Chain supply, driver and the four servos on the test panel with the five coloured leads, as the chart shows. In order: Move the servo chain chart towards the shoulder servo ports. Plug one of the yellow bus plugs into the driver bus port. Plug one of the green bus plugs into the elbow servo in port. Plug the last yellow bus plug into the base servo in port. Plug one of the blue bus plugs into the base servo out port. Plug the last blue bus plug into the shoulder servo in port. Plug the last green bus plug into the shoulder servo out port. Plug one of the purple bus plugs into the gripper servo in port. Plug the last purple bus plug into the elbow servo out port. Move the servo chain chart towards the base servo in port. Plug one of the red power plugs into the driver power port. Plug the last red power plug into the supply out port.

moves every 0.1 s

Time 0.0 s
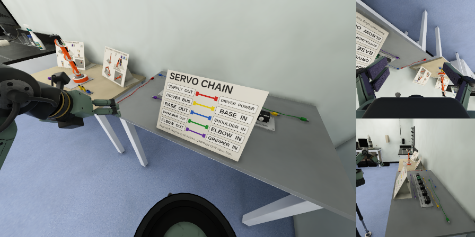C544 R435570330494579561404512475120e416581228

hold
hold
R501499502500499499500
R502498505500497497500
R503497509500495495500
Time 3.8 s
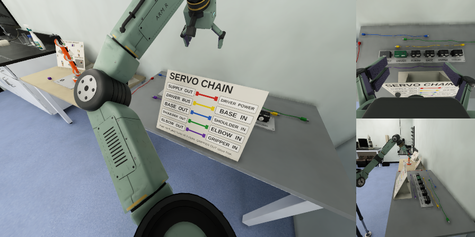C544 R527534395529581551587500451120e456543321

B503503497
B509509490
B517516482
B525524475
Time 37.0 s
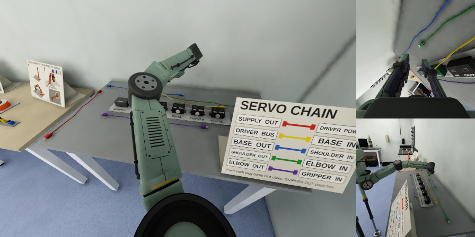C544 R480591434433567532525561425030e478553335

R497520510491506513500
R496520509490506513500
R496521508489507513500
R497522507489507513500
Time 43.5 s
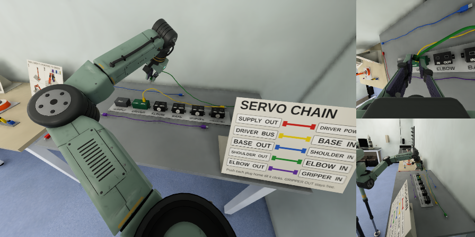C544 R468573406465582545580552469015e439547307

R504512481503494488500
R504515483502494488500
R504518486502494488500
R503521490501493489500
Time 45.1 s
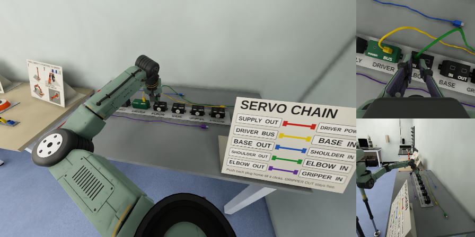C544 R470602401497589545600500508015e427574300

R500500500500500500500
R500500500
R501503499500499500500
R502506499500496500500
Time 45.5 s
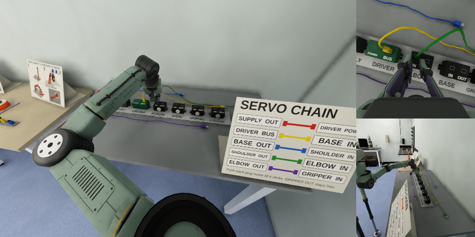C544 R470603401496589545600500509015e427574300

R501507501
R500505503
R500504503
R500503501
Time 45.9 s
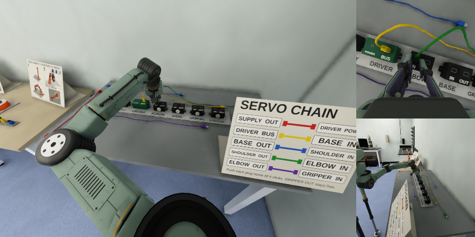C544 R471605402495589545599500512015e427575301

R500503500
R500504500499500499500
R500505500499502499500
R500506500499504500500
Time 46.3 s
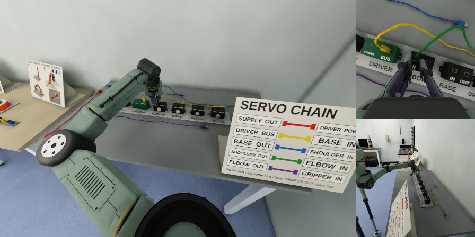C544 R470606402496589545599499511015e427576301

R500506500499505500500
R499504500499505500500
R500502500499504500500
hold
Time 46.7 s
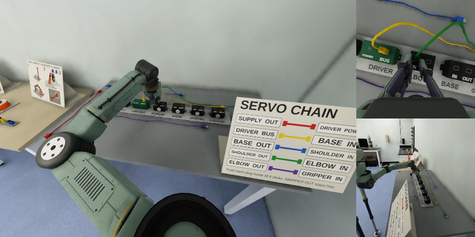C544 R470607402499589545600499504015e426577300

hold
R499503500499507500500
R498505501499513500500e497503495
R498508501499512499500
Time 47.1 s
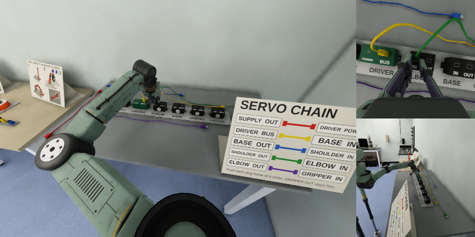C544 R470607402503589545600499495015e426578299

R499511502499508500500
R500513502
R500514502
R500513502498501500500
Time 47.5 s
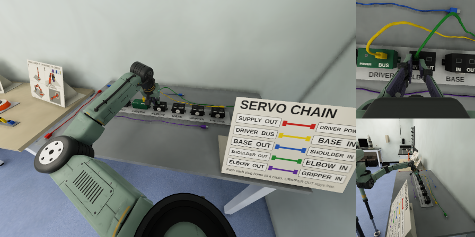C544 R469608402506589545599500488015e425579298

R500509502
R500505501499500500500
R500500500500500500500
R500499500
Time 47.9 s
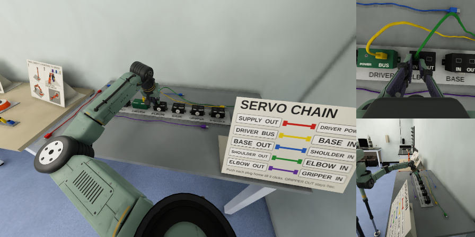C544 R469608402506589544599500487015e425579298

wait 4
R500498500
hold
hold
R500498500501500500510
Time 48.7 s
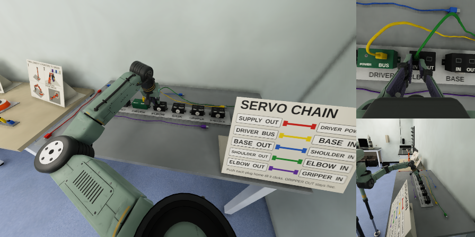C544 R469608402506590544599499487015e425579298

hold
hold
hold
hold
hold
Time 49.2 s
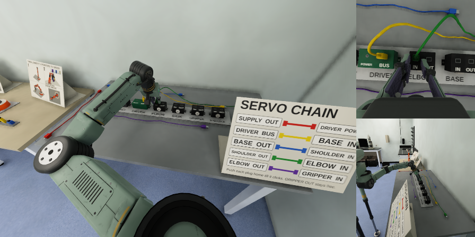C544 R469608402506589545599500487025e425579298

R499489496
R498470488
R499463486500498498505e497481493
R502472492499495496500
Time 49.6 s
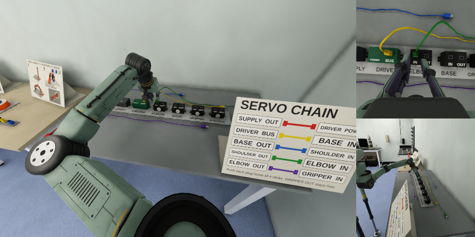C544 R469598398507589545599498488026e424575296

R505481500499493494500
R508483503499493494500
R511480503500493494500
R513480503500493493500
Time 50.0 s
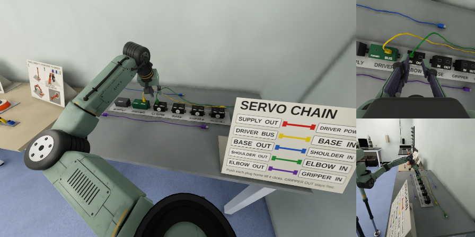C544 R472589399510589545599489499030e426571299

R514482503499493493500e506489507
R516483503499493493500
R517484504499494493500
R518485504498494492500
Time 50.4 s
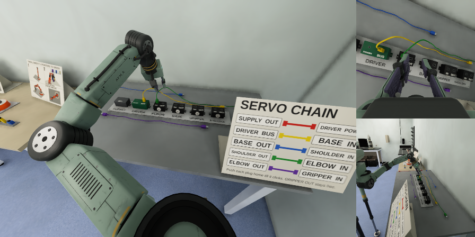C544 R479581400515588545597479509030e429567302

R519488505498494492500
R520489505498494492500
R521490505497494493500
R522491505497495493500
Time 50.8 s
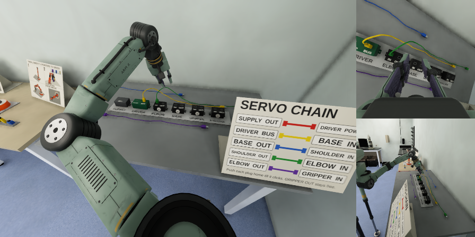C544 R488576402521588543593468519030e433565308

R522493505497495492500e509495510
R522494505496495492500
R522495504495495492500
R523497505495496492500
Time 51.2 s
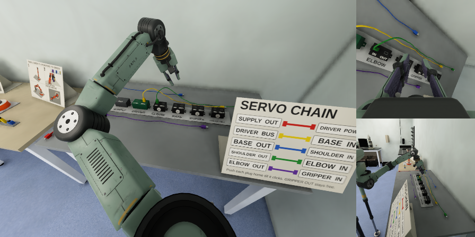C544 R498574404528588539587459529030e438564313

R522498505494496493500
R523499505494495493500
R523500505494495492500
R524501505493496492500e513498511
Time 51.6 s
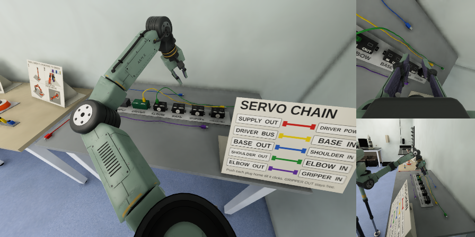C544 R508573406536587533579453539030e444564319

R523502504492496493500e514497511
R523503504491495493500
R523504505491495492500
R523506505491496492500
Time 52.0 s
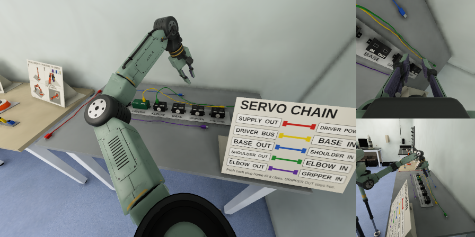C544 R518574408543587524571451550030e451564325

R522507504490496493500
R522507503489495493500
R522509504489495493500
R521510504489496494500
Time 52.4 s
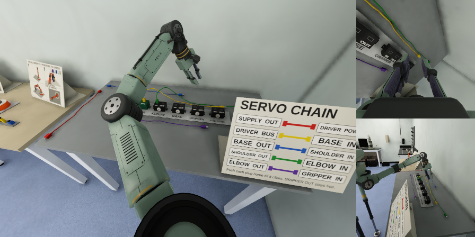C544 R528578410551585513562453563030e459566330

R521511504488495494500
R521512503487495493500
R519514503486495494500e518505509
R518514503486495494500
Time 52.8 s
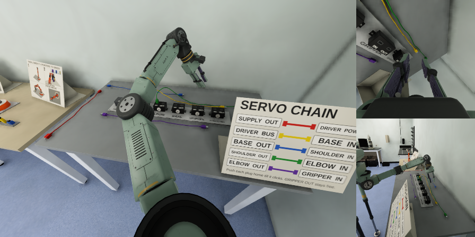C544 R536583411558581501553461575030e467569335

R518514502486494494500
R517516502486494494500
R515517502485494495500
R515517502485494495500
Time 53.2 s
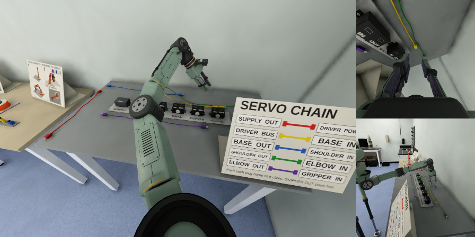C544 R544590412566575489543475587030e475574338

R512514502488496496500
R505507501
R500501500499499500500
hold
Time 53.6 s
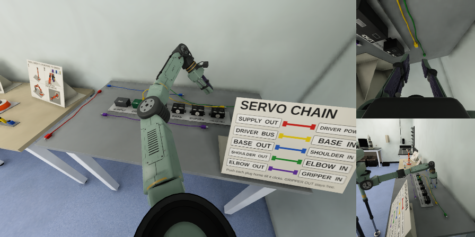C544 R547594413569571483539484591030e479576340

R500500500
R503505500497499499500
R508513501490496497500
R511519501485494496500
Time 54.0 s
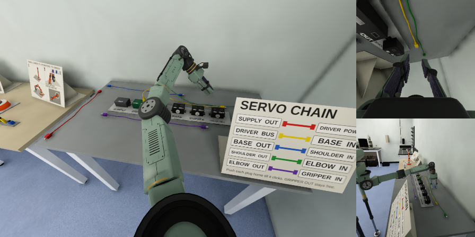C544 R548596413571568481536489593030e482578340

R511520501484493496500
R510520500483493496500
R508522500483493496500
R507520500483493496500
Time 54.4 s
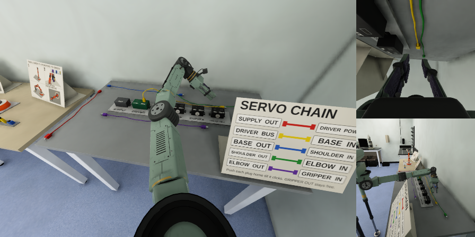C544 R553605413577557472526512596030e489583342

R505516500483492497500
R503509500487494498500
R501504500494497499500
hold
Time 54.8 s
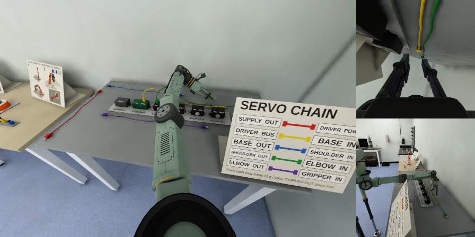C544 R554610413581549469519529594030e493586342

hold
R518510496500498500495
R536519491500497500500e485522496
R535520492500498500500e493517496
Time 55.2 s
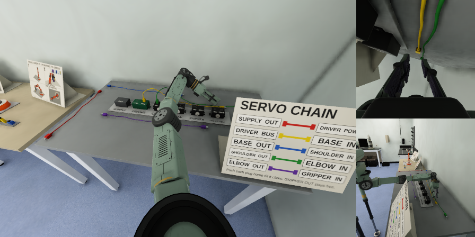C544 R562614411582549471516528594026e490591341

R523515495e503512499
R513513498500499500500e503510499
R506511499
R502507500
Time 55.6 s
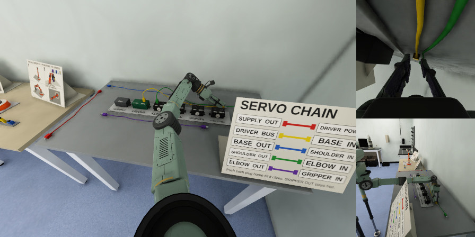C544 R569620409582550472515529595025e490595341

R500503500
hold
R500501500500500500482
hold
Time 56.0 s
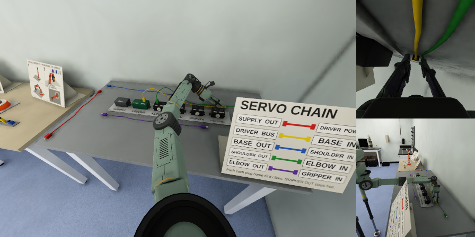C544 R569620410582549472515529595023e490595341

hold
hold
hold
hold
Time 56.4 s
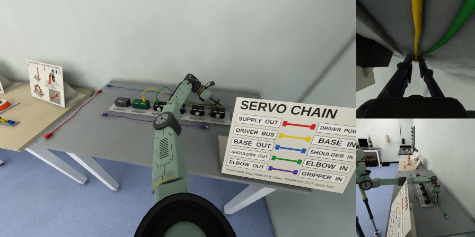C544 R569620410582549472515529595016e491596341

hold
hold
hold
hold
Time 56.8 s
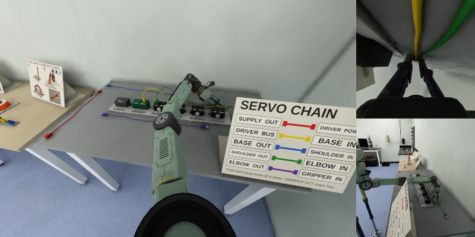C544 R569620410582549472515528595016e490595341

R500495500
R500487500
R500476500
R500469500
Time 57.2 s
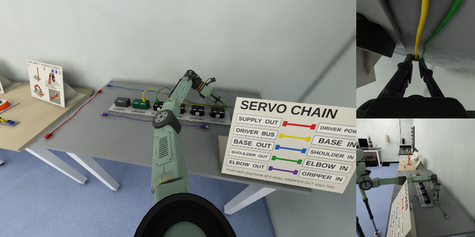C544 R569613410582550472515529595015e490593341

R500478500
hold
R500500500
hold
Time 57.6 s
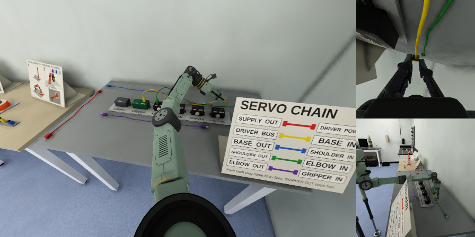C544 R569609410582549472515529595015e490590341

hold
hold
R499494500507503502500
R497487500514507504500
R495480498517508505500
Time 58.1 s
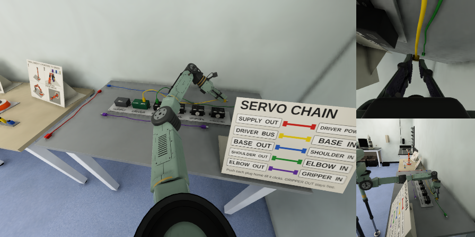C544 R568607409580554473519519596015e490588342

R494478498517507505500e487480499
R492478498517507505500
R492478497516507505500
R491480496516507505500
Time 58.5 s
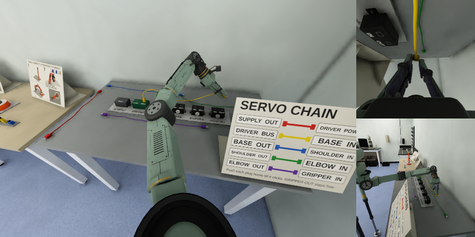C544 R565597408572566481529497596015e484580341

R489480496516507505500
R488480495516506506500
R487480494515506506500
R486482494515506506500
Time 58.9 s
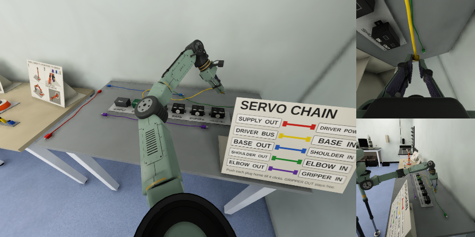C544 R560589406565576491539477589015e477574339

R485484494515506506500
R484484493514506507500
R483484492513505507500e480484490
R482486492513505507500
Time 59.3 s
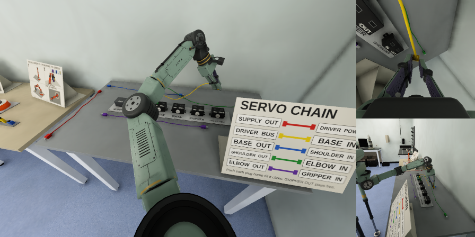C544 R553582403557582504549463579015e468569335

R482488492513505507500
R481490492512505507500
R480490491512505507500
R480490491512505508500
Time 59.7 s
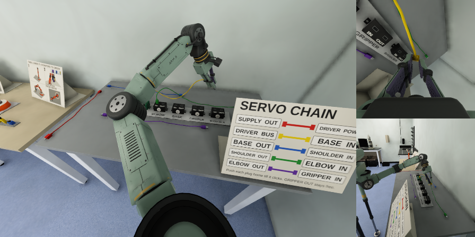C544 R545577400549586516559454566015e460566330

R480492491511504508500
R479494491510504508500
R478495491509504508500e481491484
R477496491509505508500
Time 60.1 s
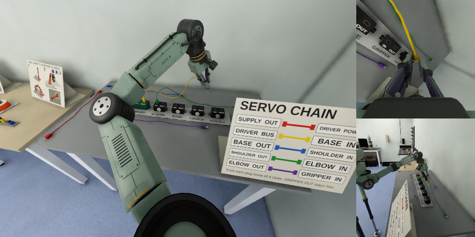C544 R536574396540587528568452555015e452562324

R478498492509505508500
R478500492508504508500
R478501492507504509500
R477502492507505509500
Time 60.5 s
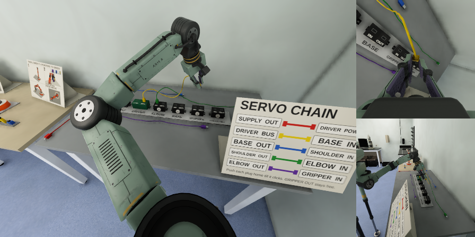C544 R526574392531588537577454544015e444561318

R477504493506505508500
R477507494506504508500e485498484
R478508495505504509500
R479509496504505509500
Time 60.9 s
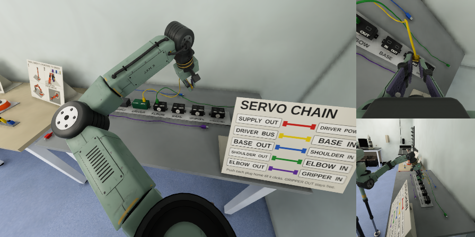C544 R516576389523587543586461534015e438560312

R480511497504505508500
R480514498504505508500
R482515500504505509500
R484517502503506509500
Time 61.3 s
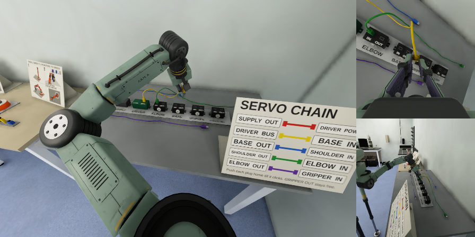C544 R507582389515587547592471525015e433563307

R485518503503506508500
R486519504503506508500e494505493
R488519505502506508500e496502495
R490520507502506508500
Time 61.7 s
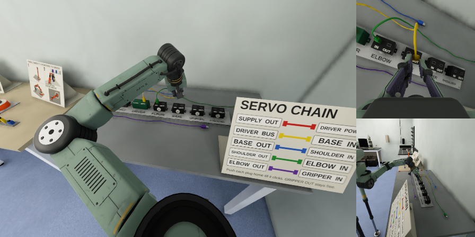C544 R501590390509586549597482515015e431566304

R492521508502507508500
R494522509501507508500
R496520509501507507500
R498516508501507507500
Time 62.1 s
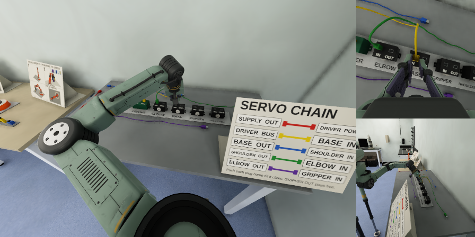C544 R498599394504586550600493504015e430569305

R498512507501507507500
R499506504501504504500
hold
hold
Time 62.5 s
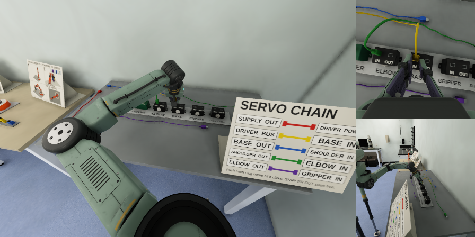C544 R498603396502586551600499498015e431570306

R500500500500500500500
hold
R500503499500499500500
R501506499500497501500e500498500
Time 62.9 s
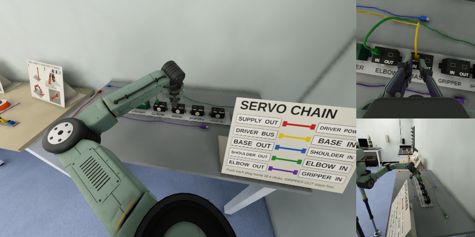C544 R498603396501586551600499499015e431570306

R501506501e501497501
R501505503
R500504503
R500503501
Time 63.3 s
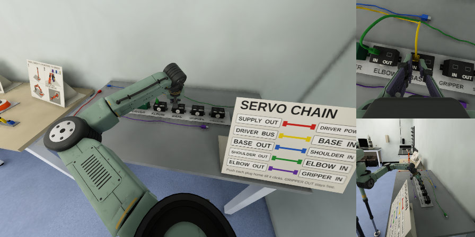C544 R498605397500586551600500500015e432569307

R500503500
R500503500
R500504500499502500500
R499505500499505500500
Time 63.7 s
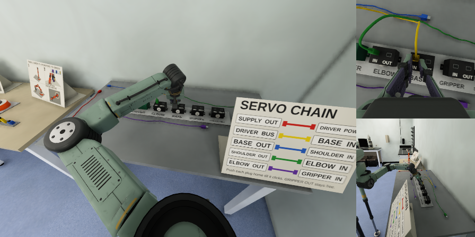C544 R498606397501586552600500498015e431570307

R499505500499506500500
R499503500499505500500
hold
R500501500500501500500
